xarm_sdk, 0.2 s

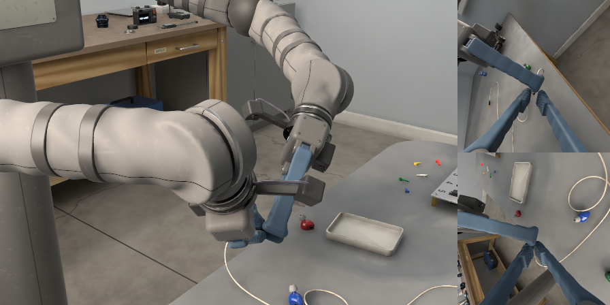R 644 -25 884, -20 65 -73, 48 -58 -65, 3. L 665 -1 881, 15 -79 -59, -48 46 -74, 12. Camera 973 -525 1251, -55 74 -39, 80 59 0
right.set_servo_cartesian([643.7, -24.6, 884.2, -138.2, -11.2, 29.6])
right.set_gripper_position(21)
left.set_servo_cartesian([665.3, -1.0, 881.4, -128.5, -18.1, -155.1])
left.set_gripper_position(82)

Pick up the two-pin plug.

right.set_servo_cartesian([643.6, -24.4, 884.2, -138.2, -11.1, 29.6])
right.set_gripper_position(0)
left.set_servo_cartesian([669.2, 10.0, 884.1, -129.5, -19.8, -153.2])
